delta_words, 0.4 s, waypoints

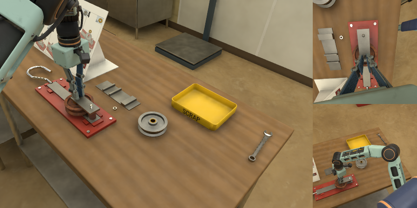R -233 532 694, 0 100 -1, -53 -1 -85, 12. Base. Camera 619, 4 63 77, 100 -6 0

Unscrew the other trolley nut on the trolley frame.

R right 1 up 3 away 2 tipaway 1 ccw 54 close 12 B500500500
